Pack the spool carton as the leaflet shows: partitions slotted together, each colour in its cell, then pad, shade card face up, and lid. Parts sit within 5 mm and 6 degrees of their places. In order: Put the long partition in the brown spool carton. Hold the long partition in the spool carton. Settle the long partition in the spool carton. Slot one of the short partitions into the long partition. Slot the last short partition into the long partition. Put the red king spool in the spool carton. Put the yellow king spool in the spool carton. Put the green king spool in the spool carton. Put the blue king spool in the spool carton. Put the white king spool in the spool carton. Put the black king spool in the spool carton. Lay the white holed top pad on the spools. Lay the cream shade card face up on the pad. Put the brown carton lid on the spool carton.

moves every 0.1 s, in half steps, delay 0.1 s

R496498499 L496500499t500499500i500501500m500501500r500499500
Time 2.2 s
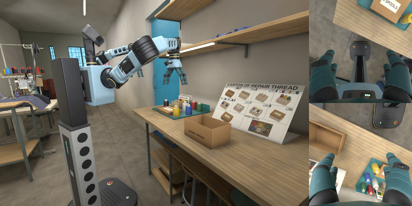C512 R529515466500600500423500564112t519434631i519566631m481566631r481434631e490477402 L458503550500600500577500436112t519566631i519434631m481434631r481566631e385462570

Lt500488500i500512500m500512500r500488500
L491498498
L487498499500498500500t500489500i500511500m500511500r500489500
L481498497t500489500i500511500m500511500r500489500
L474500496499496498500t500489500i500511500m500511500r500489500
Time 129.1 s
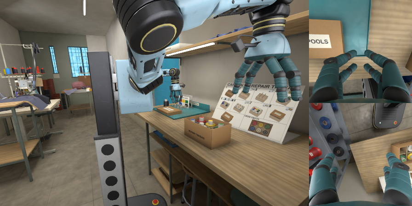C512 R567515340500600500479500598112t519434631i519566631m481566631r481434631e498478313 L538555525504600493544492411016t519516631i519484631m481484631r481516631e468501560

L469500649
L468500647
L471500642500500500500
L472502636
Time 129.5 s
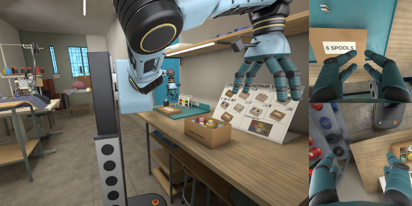C512 R567515340500600500479500598112t519434631i519566631m481566631r481434631e498478313 L533555552504599491544490411016t519516631i519484631m481484631r481516631e455505559

L472504629e486508495
L474504621500500500500e495506497
L476504614e501504498
L477506608e509498502
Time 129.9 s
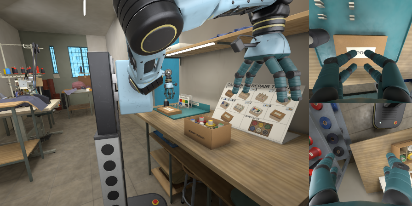C512 R567515340500600500479500598112t519434631i519566631m481566631r481434631e498478313 L530555570504599490544489411016t519516631i519484631m481484631r481516631e453506559

L479506601502500499500e513496501
L480508596
L481508592501500498500
L480508590
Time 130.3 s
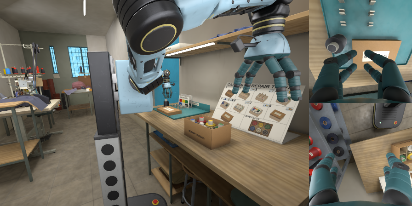C512 R567515340500600500479500598112t519434631i519566631m481566631r481434631e498478313 L527557589505599489544488411016t519516631i519484631m481484631r481516631e456505560

L481508586
L484506572
L488504555
L492502531
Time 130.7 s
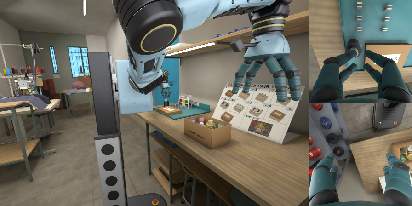C512 R567515340500600500479500598112t519434631i519566631m481566631r481434631e498478313 L524558601506599489544487411016t519516631i519484631m481484631r481516631e461504560

hold
L499500502500500500500
hold
hold
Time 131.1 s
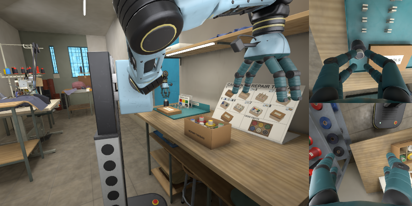C512 R567515340500600500479500598112t519434631i519566631m481566631r481434631e498478313 L524558603506599489544488411016t519516631i519484631m481484631r481516631e462504560

hold
L498506501
L498514499
L498528499
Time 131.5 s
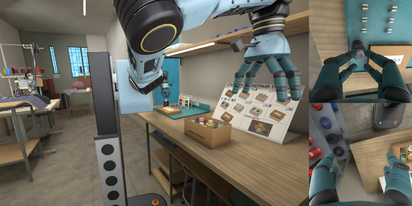C512 R567515340500600500479500598112t519434631i519566631m481566631r481434631e498478313 L524559603505599489544487411016t519516631i519484631m481484631r481516631e462504560

L499536498501498502500
L498536499
L499528498
L498516499502500499500
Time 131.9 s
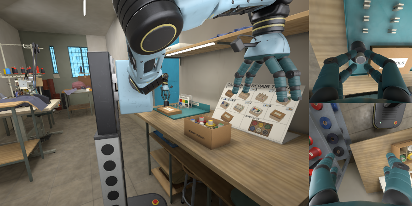C512 R567515340500600500479500598112t519434631i519566631m481566631r481434631e498478313 L524565603504599489545488412016t519516631i519484631m481484631r481516631e463504560

hold
hold
L498500499t500495500i500504500m500505500r500495500
hold
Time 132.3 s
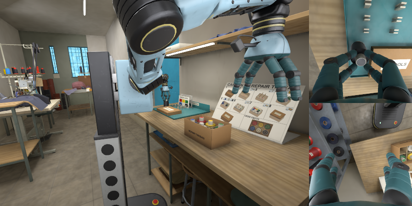C512 R567515340500600500479500598112t519434631i519566631m481566631r481434631e498478313 L524566603505599490545489411016t519516631i519484631m481484631r481516631e462504560

Lt500495500
Lt500495500i500504500m500505500r500495500
Lt500495500i500504500m500504500r500495500
Lt500495500m500504500r500495500
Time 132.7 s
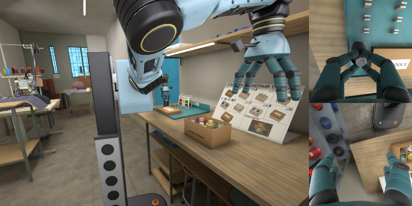C512 R567515340500600500479500598112t519434631i519566631m481566631r481434631e498478313 L524566603505599490545489411003t519509631i519490631m481491631r481509631e462504560

Lt500495500i500504500m500505500r500495500
Li500504500
hold
Lt500494497i500507497m500508496r500492496
Lt499485492i500521489m500522488r500477488
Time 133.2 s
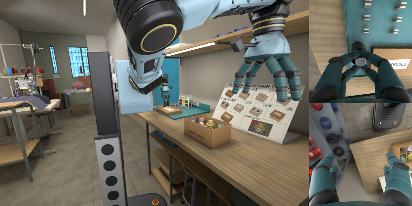C512 R567515340500600500479500598112t519434631i519566631m481566631r481434631e498478313 L524566603505599490545488411000t519505631i519493631m481494631r481506631e462504560

Lt499477485i500532478m500533477r500466476
L499496498t499474482i500536472m500537471r500463470
L499492498t500480488i500530480m500531479r500469479
L499484498t500482490i500526483m500527482r500472482
L499464490
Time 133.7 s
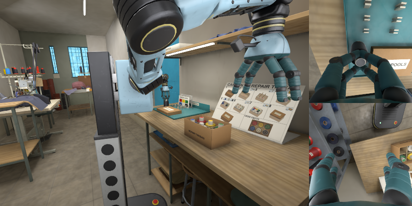C512 R567515340500600500479500598112t519434631i519566631m481566631r481434631e498478313 L524565603505599489545488411000t519503630i519494631m481495631r481505631e462504560

L503442479
L507416457
L510400437t500480488i500530480m500531479r500469478
L514396420t500478485i500533476m500533475r500466474
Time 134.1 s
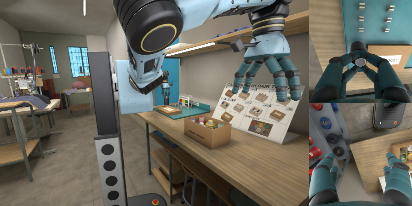C512 R567515340500600500479500598112t519434631i519566631m481566631r481434631e498478313 L525554597505599490545489411000t519503630i519494631m481495631r481505631e459504560

L517404409t500475484i500535473m500536472r500464471
L520426395
L523446384
L524470372
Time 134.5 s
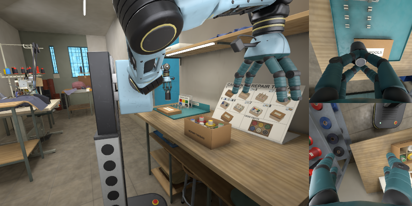C512 R567515340500600500479500598112t519434631i519566631m481566631r481434631e498478313 L529540581505599491545489411000t519503630i519494631m481495631r481505631e456503560

L526484365
L527496358
L528498356
L528500356
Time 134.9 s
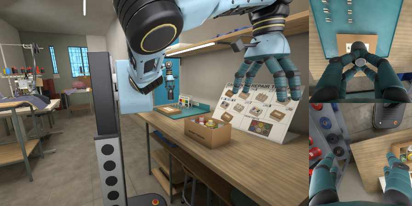C512 R567515340500600500479500598112t519434631i519566631m481566631r481434631e498478313 L533539559505599491545490411000t519503630i519494631m481495631r481505631e457503560

L528498356
L526498357
Re500500500 L528498356e555476504
L528498356
